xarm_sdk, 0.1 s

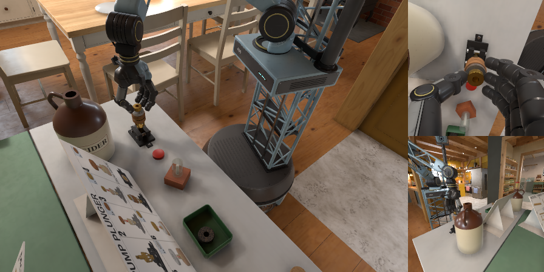R 650 99 165, 0 -1 -100, -91 -42 0, 28, tips 0 -27 176, 30 23 178, 0 24 179, -30 24 178. Camera 710 849 767, -29 -63 -72, -94 34 7
arm.set_servo_cartesian([650.4, 99.0, 165.3, 179.8, -0.4, -65.1])
arm.set_gripper_position(157)
arm.move_thumb(0.0, -27.1, 176.2)
arm.move_index(30.3, 23.4, 177.8)
arm.move_middle(0.0, 24.4, 178.5)
arm.move_ring(-30.3, 23.7, 177.8)

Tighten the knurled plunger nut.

arm.set_servo_cartesian([650.6, 98.9, 165.2, 179.8, -0.4, -72.0])
arm.set_gripper_position(65)
arm.move_thumb(0.0, -12.1, 170.2)
arm.move_index(30.3, 17.2, 175.8)
arm.move_middle(0.0, 17.0, 175.5)
arm.move_ring(-30.3, 17.5, 175.8)
